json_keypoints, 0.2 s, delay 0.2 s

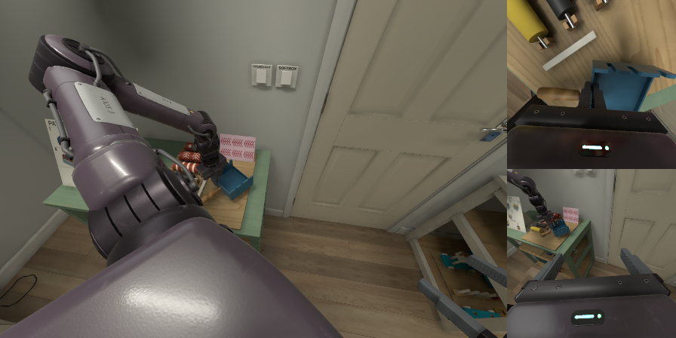R 406 -94 344, 31 85 -42, 94 -35 -2, 110. L 275 530 79, 1 -1 -100, 100 9 0, 4. Base. Camera 103 63 689, 41 52 -75, 78 -63 0
{"right": {"points": [368.7, -196.1, 394.1, 345.5, -70.9, 344.9, 467.1, -116.8, 342.5]}, "left": {"points": [274.0, 531.0, 198.6, 286.4, 531.3, 78.7, 262.9, 529.1, 78.6]}, "base": [0.0, 0.0, 0.000]}

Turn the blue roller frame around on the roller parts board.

{"right": {"points": [368.7, -196.2, 393.9, 345.5, -71.0, 344.7, 467.1, -116.9, 342.5]}, "left": {"points": [286.0, 532.6, 200.3, 296.3, 529.3, 80.4, 276.5, 533.4, 80.3]}, "base": [-0.2, -0.2, 0.000]}
